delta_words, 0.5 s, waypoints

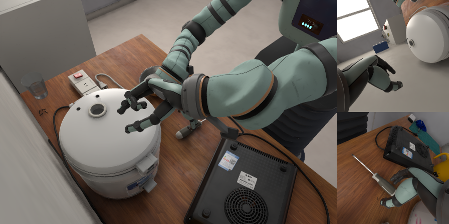R 62 709 499, -10 95 29, 57 29 -77, 52, tips 13 7 104, 20 72 105, 5 72 105. L -66 351 247, -81 47 -36, 41 0 -91, 15, tips 13 -20 104, 13 -59 105, 5 -37 62. Camera 778, 1 80 59, 100 -1 0

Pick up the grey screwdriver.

R right 7 down 4 near 14 cw 1 open 1t500500500i500500500m500500500 L right 0 close 1t500500500i500500500m500500500
